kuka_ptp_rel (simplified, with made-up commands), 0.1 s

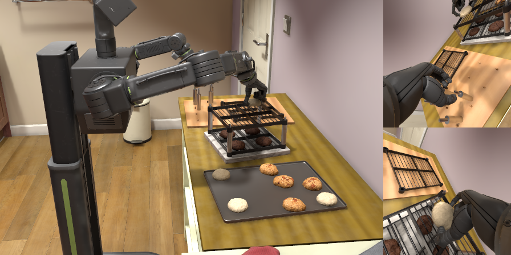R joints 107 2 -108 77 87 -48 42, 563 135 1002, 0 0 -100, 78 63 -1, 33, tips 13 8 93, 12 70 92, 5 37 55, -8 35 49, -18 34 45. L joints 121 113 -106 127 87 -70 2, 363 425 998, 0 0 -100, -97 23 0, 26, tips 12 -20 104, 20 -59 105, 5 -58 106, -9 -33 55, -19 -34 49. Torso joints 689. Camera 319 -1362 1551, 0 92 -39, 100 -1 -1

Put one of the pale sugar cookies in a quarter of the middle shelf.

R: PTP_REL {A1 -0.63, A2 -0.12, A3 -0.44, A4 -0.03, A5 -0.72, A6 0.56, A7 0.42}
R: GRIP(18.5)
L: PTP_REL {A1 -0.44, A2 0.37, A3 -0.79, A4 0.19, A5 -0.61, A6 0.99, A7 -0.17}
L: GRIP(26.4)
